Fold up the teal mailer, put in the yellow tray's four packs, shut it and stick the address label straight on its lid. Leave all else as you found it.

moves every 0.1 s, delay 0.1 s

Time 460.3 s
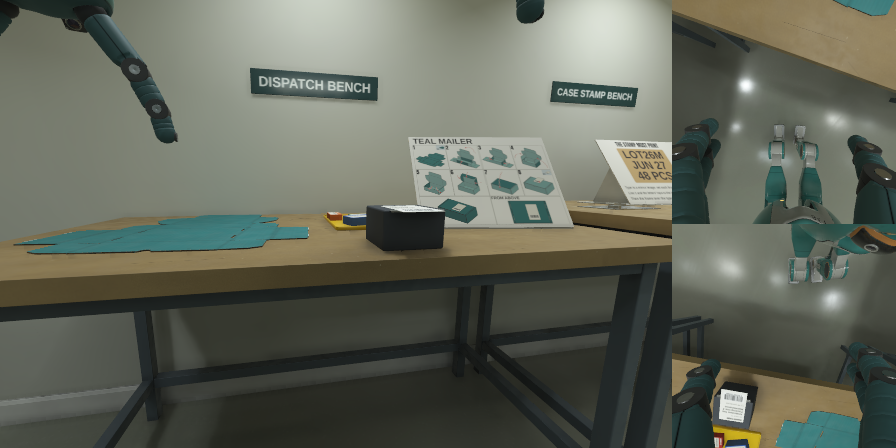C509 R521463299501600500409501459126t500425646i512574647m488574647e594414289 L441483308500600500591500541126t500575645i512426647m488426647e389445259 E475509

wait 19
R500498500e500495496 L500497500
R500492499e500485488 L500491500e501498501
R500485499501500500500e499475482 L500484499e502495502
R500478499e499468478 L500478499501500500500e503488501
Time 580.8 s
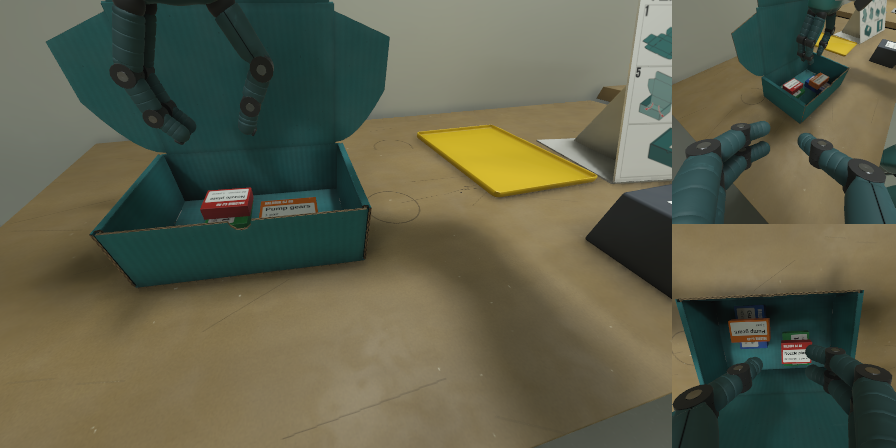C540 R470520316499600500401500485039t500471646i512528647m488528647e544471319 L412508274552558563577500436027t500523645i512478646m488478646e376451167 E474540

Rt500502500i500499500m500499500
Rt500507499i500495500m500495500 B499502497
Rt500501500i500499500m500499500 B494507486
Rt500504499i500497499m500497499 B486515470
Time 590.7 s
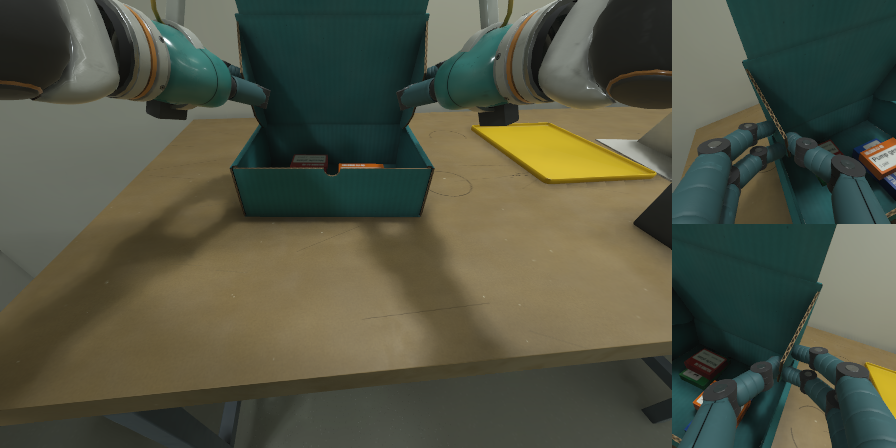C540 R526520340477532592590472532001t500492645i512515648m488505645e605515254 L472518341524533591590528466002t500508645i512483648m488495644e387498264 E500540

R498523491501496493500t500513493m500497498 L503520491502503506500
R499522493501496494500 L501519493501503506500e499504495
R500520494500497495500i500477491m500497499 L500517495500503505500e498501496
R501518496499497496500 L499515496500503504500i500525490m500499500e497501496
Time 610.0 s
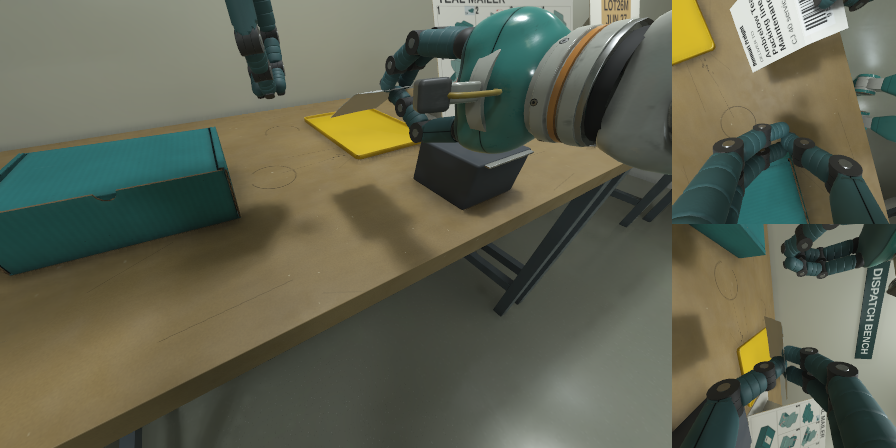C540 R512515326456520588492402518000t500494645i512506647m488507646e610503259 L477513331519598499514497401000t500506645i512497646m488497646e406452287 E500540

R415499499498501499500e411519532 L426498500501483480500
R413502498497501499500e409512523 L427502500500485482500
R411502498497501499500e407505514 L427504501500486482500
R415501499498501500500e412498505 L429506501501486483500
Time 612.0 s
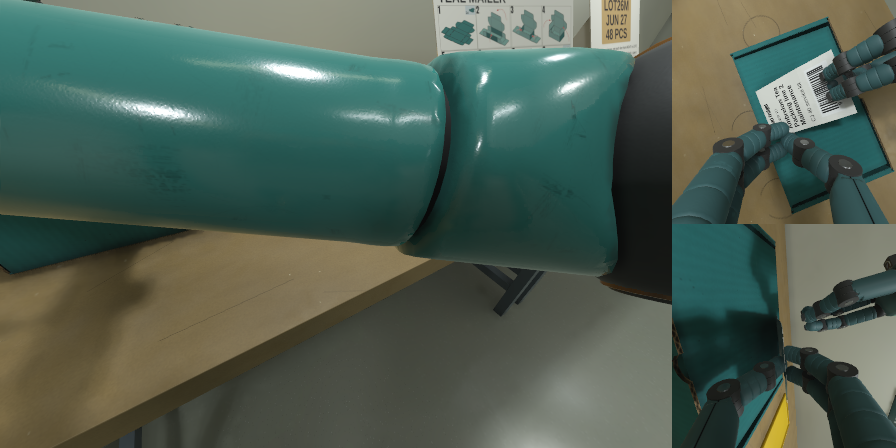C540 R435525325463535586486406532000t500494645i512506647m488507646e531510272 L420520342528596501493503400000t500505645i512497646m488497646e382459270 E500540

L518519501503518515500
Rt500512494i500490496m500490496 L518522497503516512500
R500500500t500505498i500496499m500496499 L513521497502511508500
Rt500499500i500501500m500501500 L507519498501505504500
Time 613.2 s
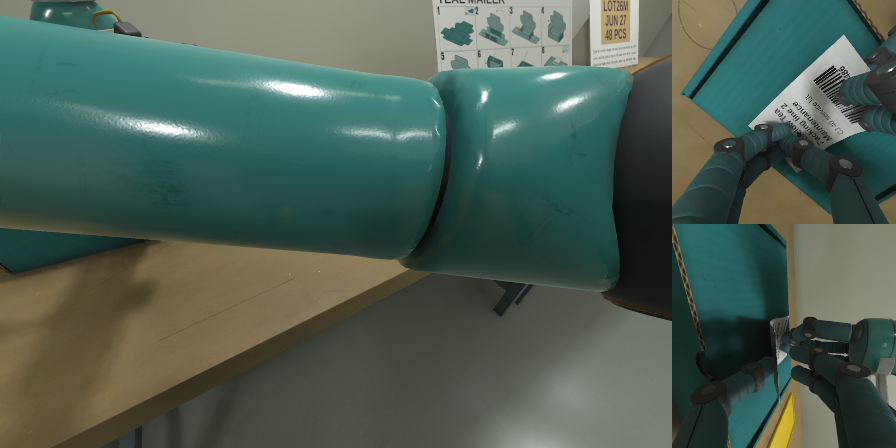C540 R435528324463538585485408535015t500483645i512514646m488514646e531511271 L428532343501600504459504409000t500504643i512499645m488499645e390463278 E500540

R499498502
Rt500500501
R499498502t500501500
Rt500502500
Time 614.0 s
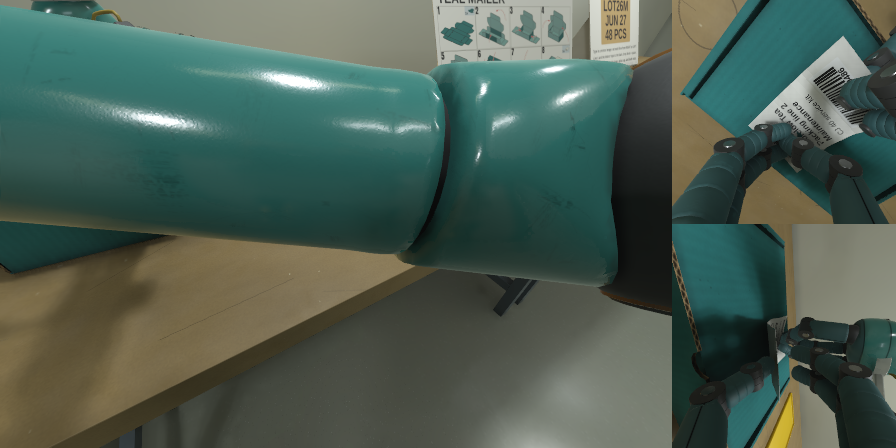C540 R435527324463538585485407535015t500483645i512515646m488515646e531511271 L429532343501600504459504409000t500504643i512499645m488499645e390463278 E500540

R503500493t500502500
R505499488t500503500
R508499482t500505499
R510498476t500506498
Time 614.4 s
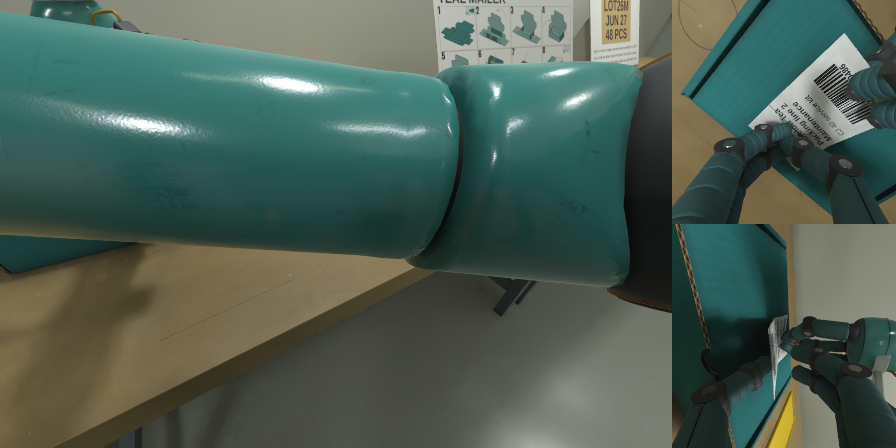C540 R436528322463538585485407535018t500480647i512515646m488515646e533511271 L429532343501600503458504409000t500503643i512500645m488500644e391463278 E500540

R510497474t500508497
R509497474t500508496
R509497481t500507496
R510499491499500499500t500503498e508501501
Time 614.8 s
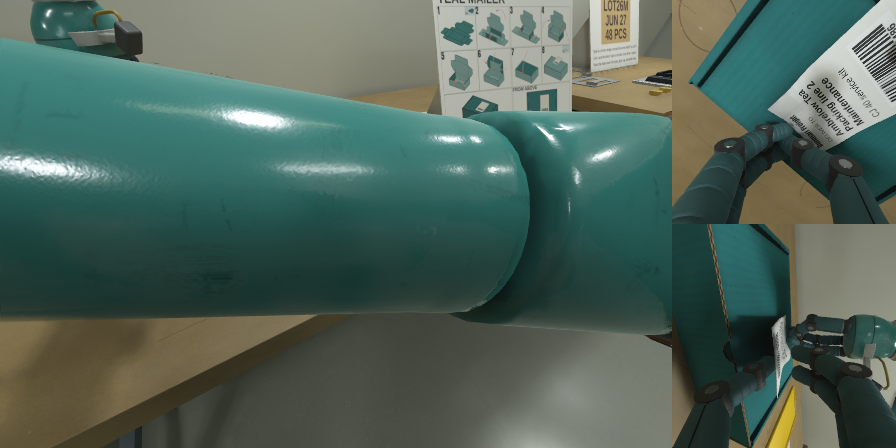C540 R440527312463537585485407534012t500485646i512515646m488515646e536515270 L429532343501600504459504409000t500503643i512500645m488500644e390463278 E500540

R514500504496497497500t500499500i500496500m500496500e517496509
R522500519490489493500t500497501e533488520
R529500530484483489500i500495500m500496500e545478528 L497509499t500489495i500507497m500507497
R530498536481479487500t500497501i500495500m500496500 L497502499t500496498i500501499m500501499
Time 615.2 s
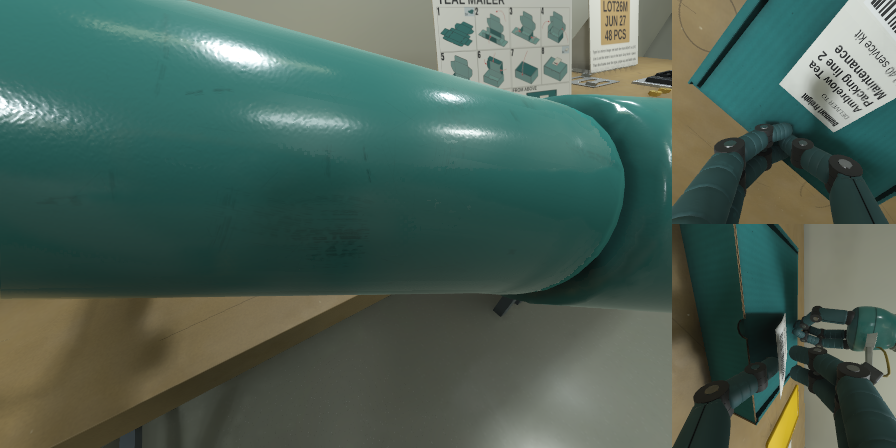C540 R447527313459545579478411539009t500487644i512512646m488512646e544514274 L429533343501600504458504409000t500503643i512500645m488500644e391463278 E500540

R524499535482480488500i500495500m500496500 L497496499499498500500t500505501i500493501m500493501
R514504527487486492500i500495500m500496500 L497493499499496500500t500509502i500490502m500490502
R507512518492491496500i500496500m500495500 L496492497500485500500
R503520511495495498500t500501500i500499500m500499500 L492496495500465500500e494493495
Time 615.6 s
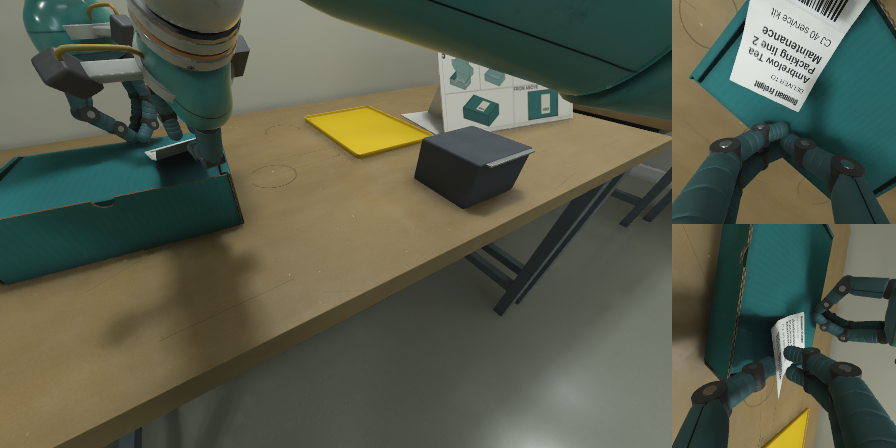C540 R457527326451569554452427549006t500484645i512507647m488508646e559501283 L428531342501600503461503408000t500507644i512494646m488494645e390462277 E500540

R501522507t500505498i500497498m500497498 L489500493501451500500e492493493
R500519503t500511496i500493496m500494496 L489501493501448500500i500499500e492496493
R500515500t500512495i500490495m500491495 L490501494501458500500e494498494
R500513499499500499500t500509496i500489495m500490495 L495503497500478500500
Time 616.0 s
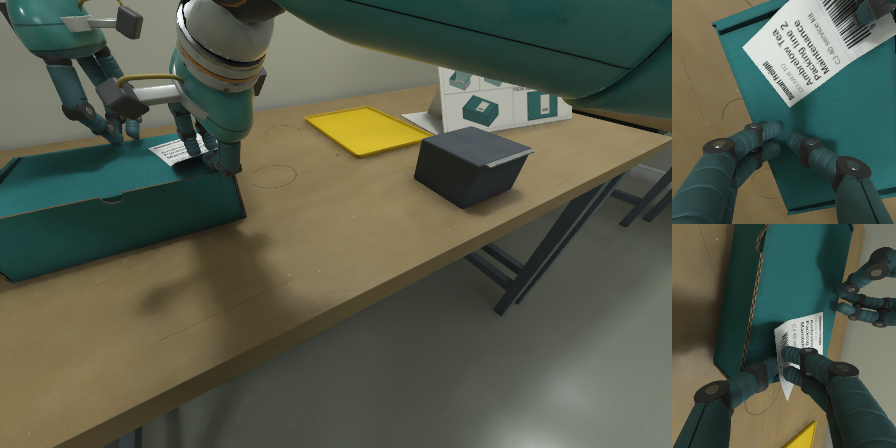C540 R458534329450571549449430549000t500489643i512505646m488506646e559501283 L424529340499600504522504402006t500512645i512489647m488489647e387459275 E500540

R500512500t500507497i500488494m500488495
hold
Rt500508496i500489495m500490495 L499501501
hold
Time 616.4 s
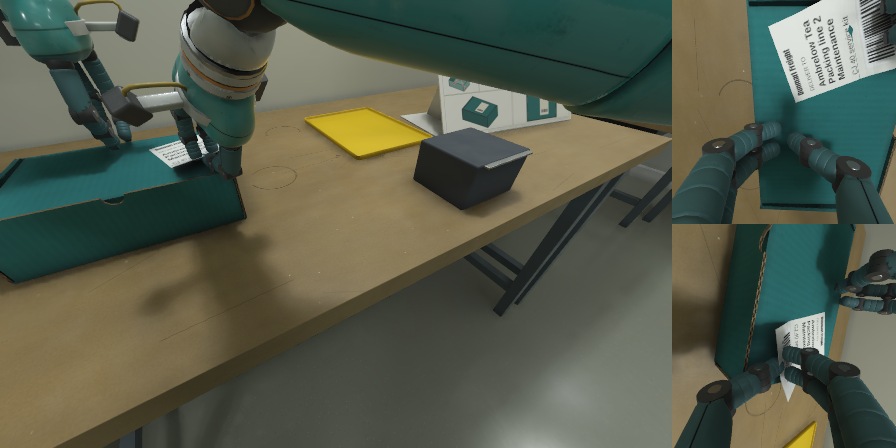C540 R458534329449571549449430549000t500492642i512506646m488507645e559502283 L423530339498600504540504409006t500512645i512489647m488489647e386460275 E500540

L501500500
L512502493500498500500
L523505485500495500500
L518509487
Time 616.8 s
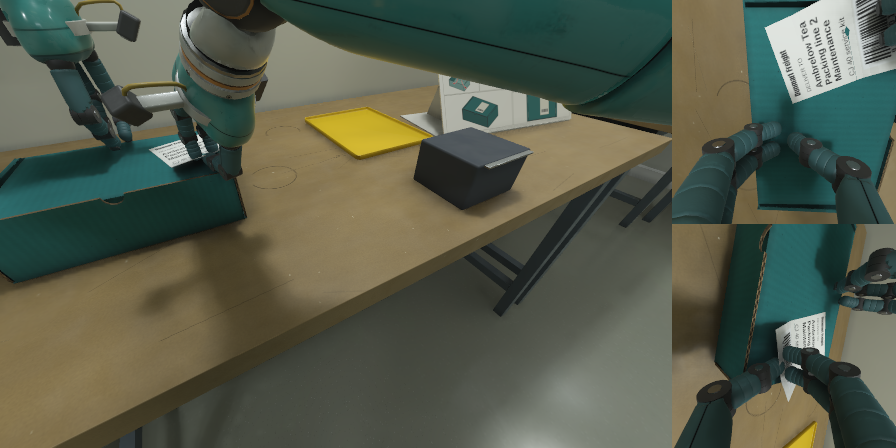C540 R458534329450571549449430549000t500492642i512506646m488507645e559502283 L425530338498600504541504409006t500512645i512489647m488489647e386459274 E500540

L508510496
L509507505
L517505510
L524505513
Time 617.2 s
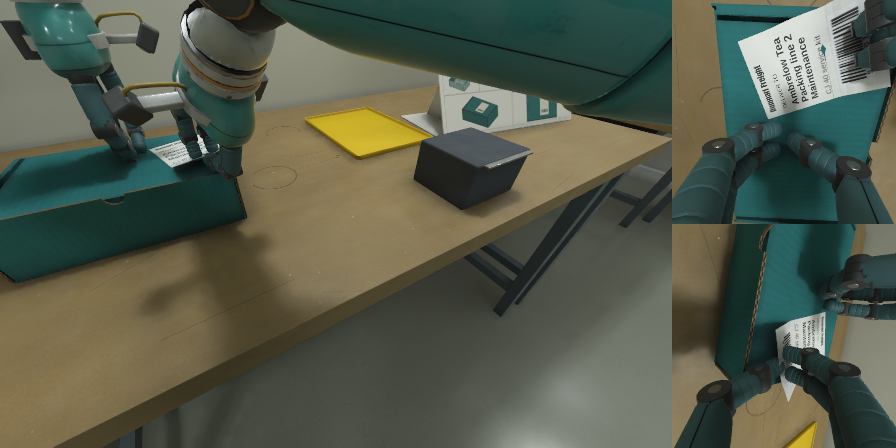C540 R458535329450571549449430549000t500492642i512506646m488507645e559502283 L431533335498600504544504410005t500512645i512490646m488489646e387461276 E500540

L527504514t500501501i500498501
L519498510i500497501
L513492503i500497502
L498491482t500501501e484489489
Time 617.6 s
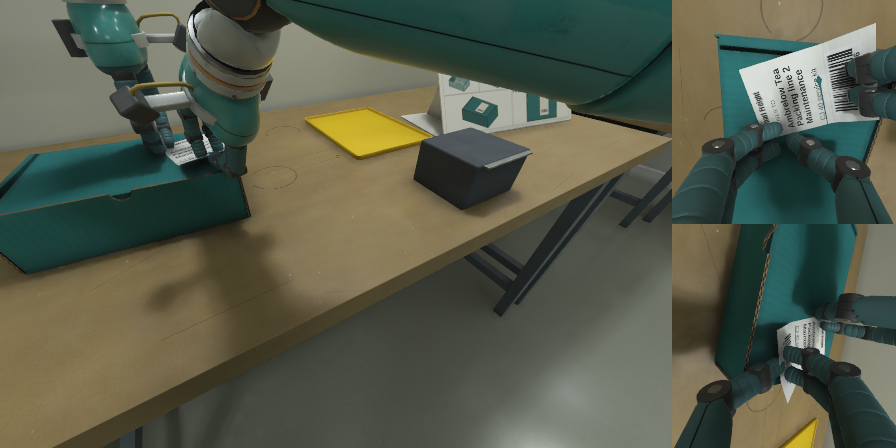C540 R459535330451572549449430550000t500492642i512507646m488507645e560502283 L438533339497600503544504410005t500511645i512490646m488489647e394462281 E500540

L485494461e467486473
L480506464500499499500i500501499
L490512484
L505513501
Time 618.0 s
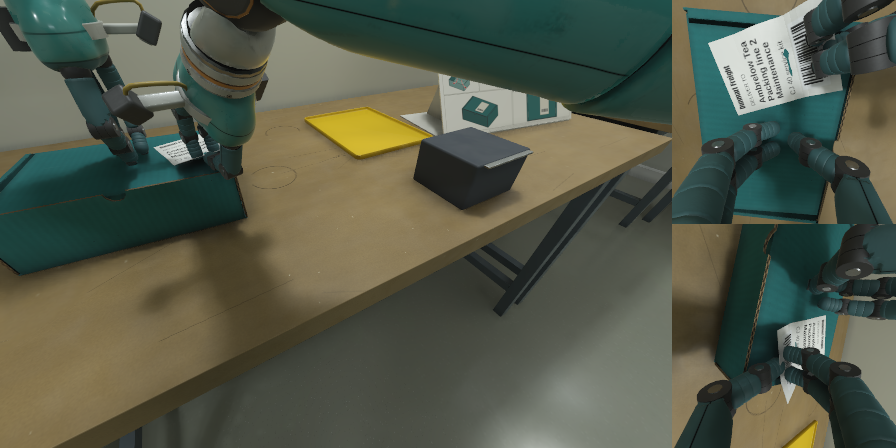C540 R458535330450572549449430550000t500492642i512507646m488507645e559502283 L435531327498600504544504410007t500513646i512488647m488489647e385458273 E500540

L517505509
L524505513t500501500
L526504514
L519498510
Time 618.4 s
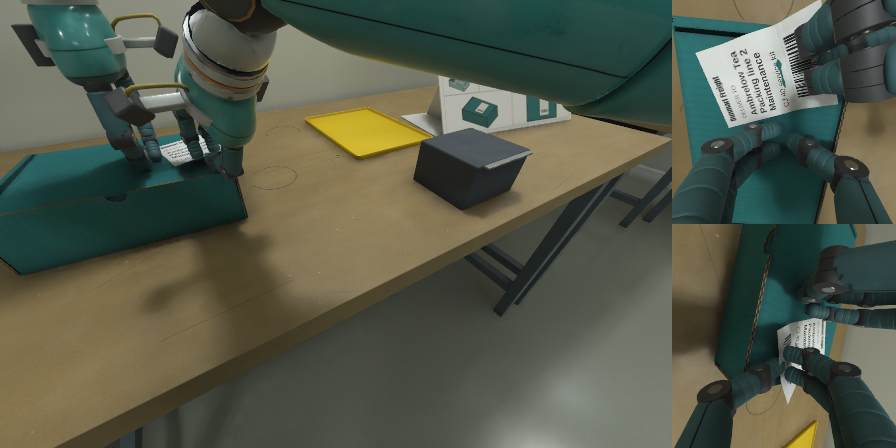C540 R458535330450571549449430550000t500492642i512507646m488507645e559502283 L440533329499600503545504411004t500510645i512489646m488489646e388461276 E500540

L508491502t500503501i500499501
L491490480t500501501i500499501
L478496459e468488473
L480507465
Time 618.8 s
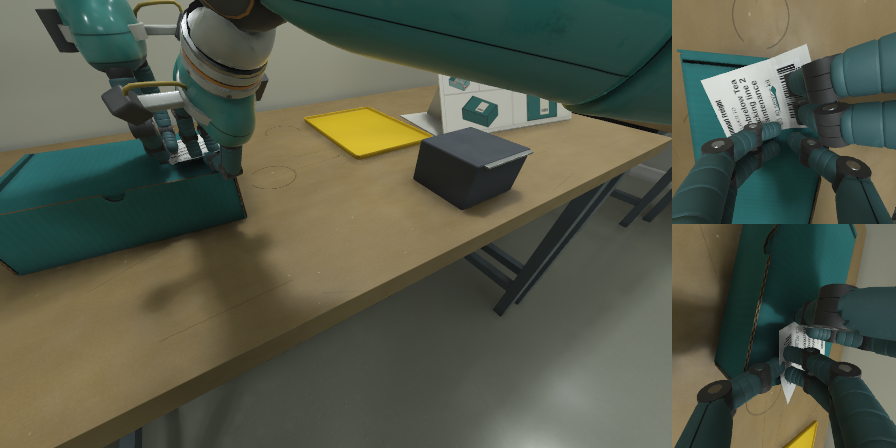C540 R458535329450571549449430550000t500492642i512507646m488507645e559502283 L443530327498600503544504410007t500513646i512489647m488489647e389460277 E500540

L492514485
L507511502
L516505509
L523504513
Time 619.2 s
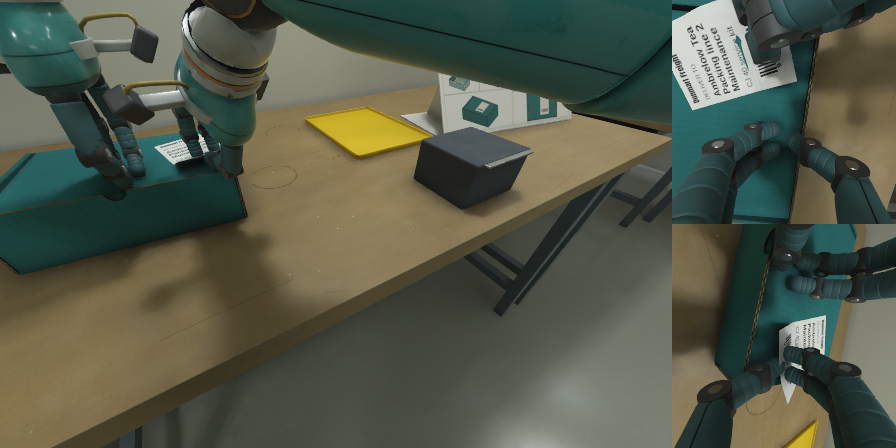C540 R458534330450571549449430550000t500492642i512507646m488507645e559502283 L439533318499600504545504411005t500512645i512489647m488489647e383459272 E500540

L526503514
L519498510
L510491505
L509490505t500502500
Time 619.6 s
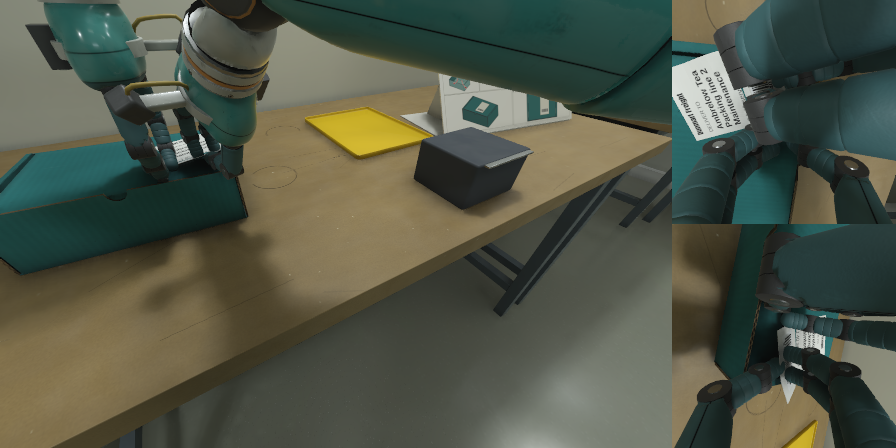C540 R458534330450571549449430550000t500492642i512507646m488507645e559502283 L447533322498600502545503411004t500511645i512490646m488489647e390461278 E500540

Lt500501500
L508497504
Lt500499500
R497509497 L507498503i500502499
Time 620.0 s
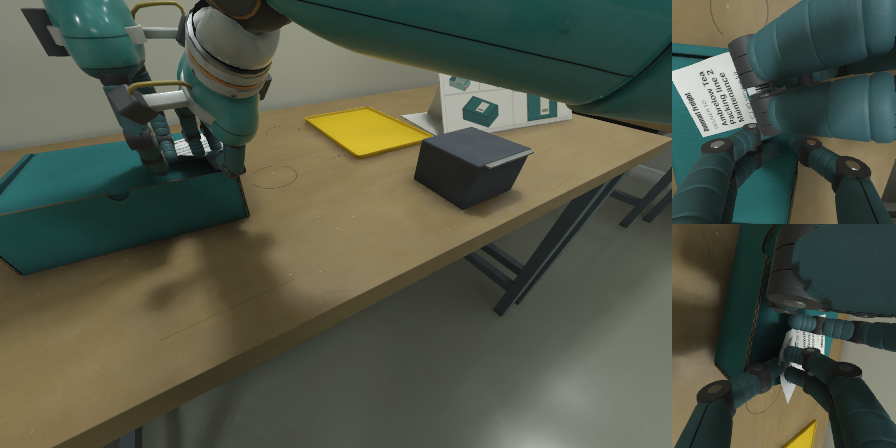C540 R459534330450571549449430550000t500492642i512507646m488507645e560502283 L448531322497600503546504411007t500513646i512487647m488489647e390460278 E500540

R498501498 L505494502500501499500
R500491498500500500500t500506497i500490496m500492497 L503488501t500503500i500500499m500497500
R503480499t500503499i500496499m500497499 L498482497500500500500t500512500i500491498m500488500
R508472501t500500499i500502501m500502501 L493478491t500517500i500484498m500484500
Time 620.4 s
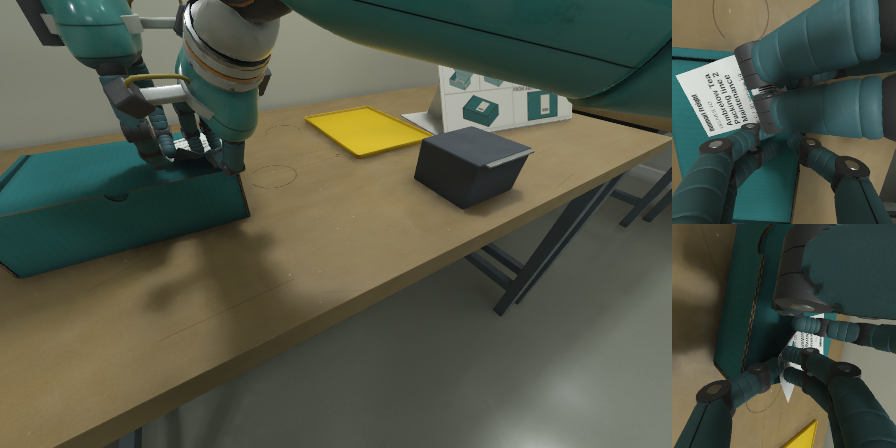C540 R459533329450571549449430550000t500491642i512505645m488506645e560501283 L448528322498600502546503411008t500512646i512486647m488488647e390458277 E500540

R517470500t500498500i500505500m500504500 L488476484e487482486
R526470498t500497500i500505500m500505500 L485474477i500492501m500492500
R533471496t500496500i500506500m500505500e530484504 L484471472
R535474494t500486502i500515501m500514501 L484472470
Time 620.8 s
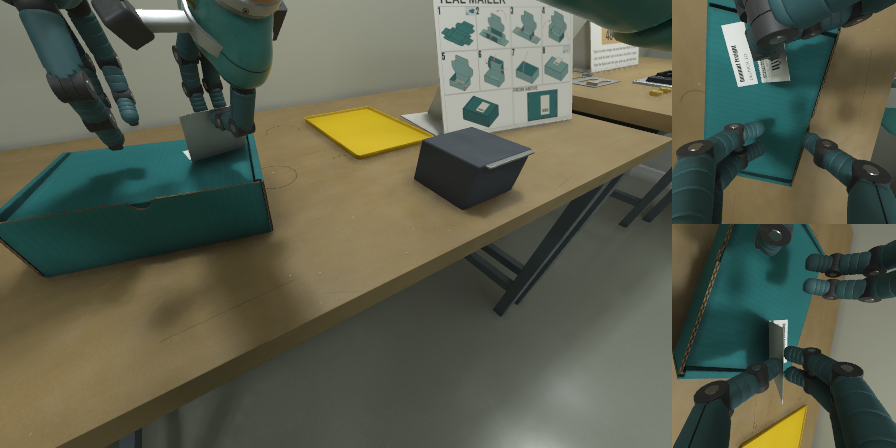C540 R466520329450571549449430549002t500489642i512509646m488509645e566496285 L443518315497600503546504411039t500528646i512472646m488474647e384451271 E500540

R532477495t500479502i500519500m500517501 L485475473
R527482496t500484502i500515500m500514501 L487480477
R516491498t500494501i500508500m500508501 L493489486
hold
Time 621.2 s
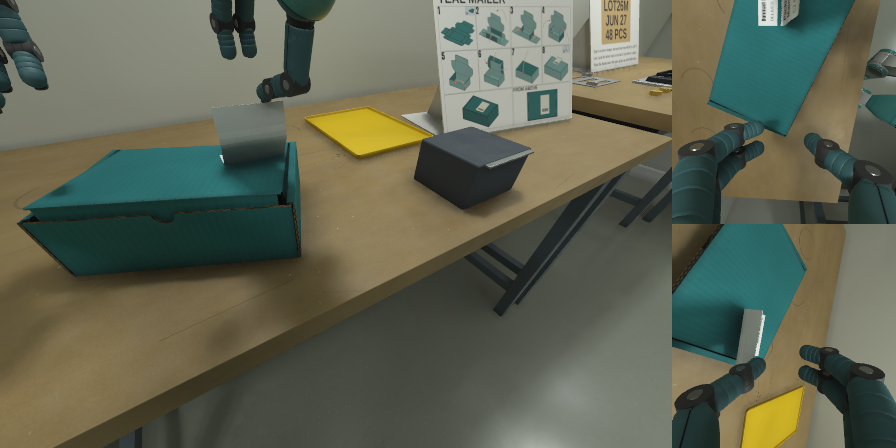C540 R479509327450571549449430549038t500470645i512526646m488524646e579490285 L437507303497600503546504411040t500529646i512472647m488472647e376445261 E500540

R500501500 L500501500
Rm500501500
R500501500
hold
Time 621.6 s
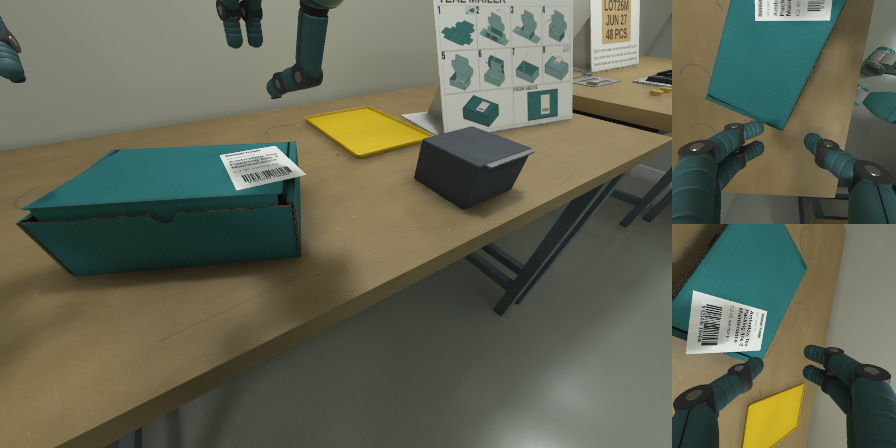C540 R481508327450571549449430550040t500470645i512528646m488527646e580490285 L436505302497600503546504411040t500529646i512472647m488472647e376444260 E500540

R500502500
R501504499
hold
hold
L500501499
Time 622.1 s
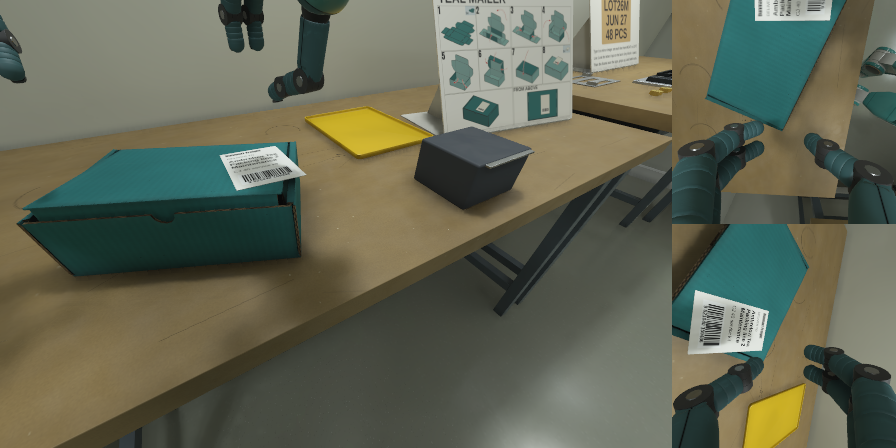C540 R481509327450571549449430550040t500471645i512528646m488528646e580490285 L436506302497600503546504411040t500529646i512472647m488472647e376444260 E500540

hold
R502502499t500503500i500497500m500497500 L501502502500501498500t500496500i500504500m500504500
R514507489503500504500t500504500i500496500m500495500 L511508512502504485500t500495500i500505500m500505500
R528515477505500510500t500504500i500496500 L522515524504509470500t500495500i500505500m500505500
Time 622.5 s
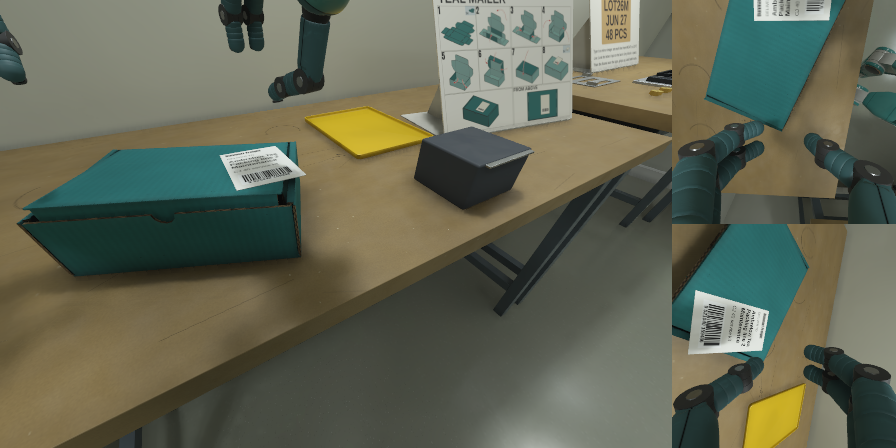C540 R481510327450571549449430550039t500471645i512528646m488527646e581490285 L436506302498600503545503411039t500529646i512472647m488473647e376445260 E500540

R538521468507500513500t500504500i500496500m500495500 L529521532505512459500t500495500i500505500m500505500
R539523467508500514500t500504500i500496500m500495500 L532523536506513455500t500495500i500505500m500505500
R533525472508500514500t500504500i500496500 L529526535506512458500t500495500i500505500m500505500e499544504
R523525480507499512500t500501500i500499500m500499500 L524527530506509464500t500495500i500505500m500505500
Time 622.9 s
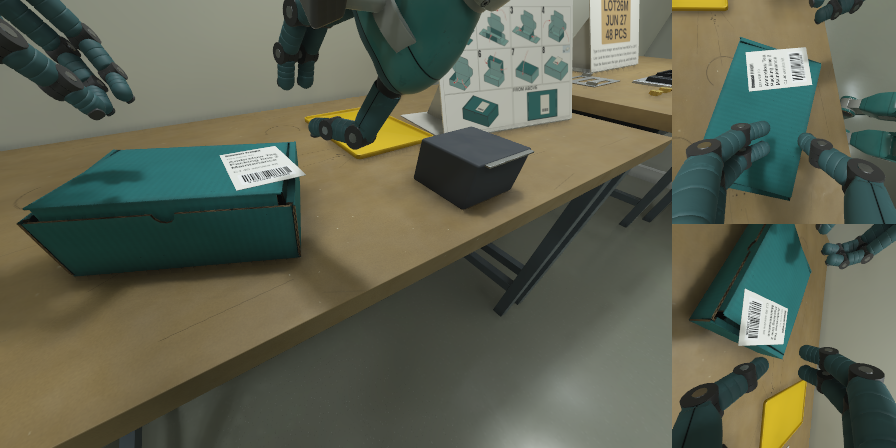C540 R495517315439556556462418542028t500476645i512523646m488521646e601504267 L449513314550586504527488405026t500522646i512479647m488479647e371456257 E500540

R512525490506499510500t500506499i500496499m500496499 L516526521505505476500t500495500i500505500m500505500
R502525499505500509500t500501500i500499500m500499500 L508524510503502488500t500495500i500505500m500505500
R495524503504500508500t500507498i500495499m500495499 L503520503501501495500t500495500i500505500m500505500
R493524505503500506500t500501500i500500501m500499500 L501520500t500495500i500505500m500505500
